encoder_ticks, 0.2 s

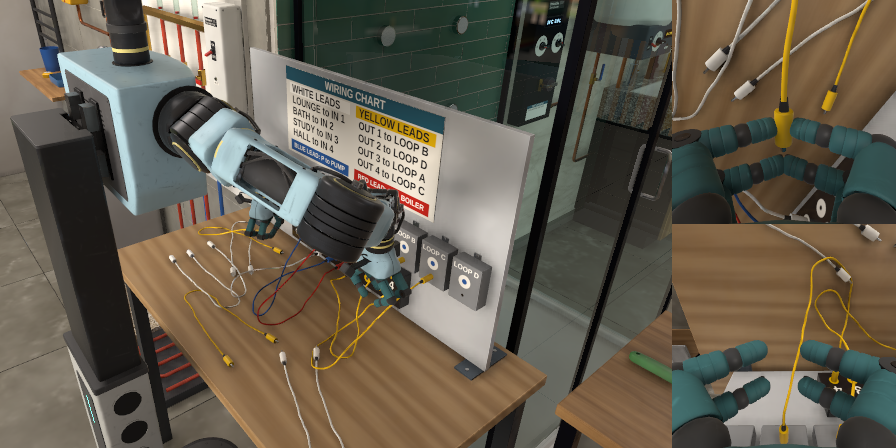R joints 31 82 -61 121 66 -67 -48, 354 -342 203, 4 0 -100, 0 100 0, 24, tips 19 -20 110, 19 20 109, -19 20 109, -19 -20 109. L joints 38 40 -74 92 49 -72 -102, 409 180 86, 1 0 -100, 91 42 1, 7, tips 19 11 107, 19 -12 107, -19 -5 106, -19 5 106. Torso joints 922. Base. Camera -283 -987 884, 55 68 -49, 78 -63 1
2401,2981,1355,3421,2797,1285,1500,24,19,-20,110,19,20,109,-19,20,109,-19,-20,109,2478,2508,1201,3098,2606,1231,885,7,19,11,107,19,-12,107,-19,-5,106,-19,5,106,922,0,0,2048

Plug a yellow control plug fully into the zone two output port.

2401,2980,1355,3420,2797,1285,1499,25,19,-20,109,19,21,109,-19,20,109,-19,-20,109,2515,2473,1210,3148,2619,1139,932,0,19,0,98,19,5,92,-19,10,92,-19,-10,92,922,0,0,2048
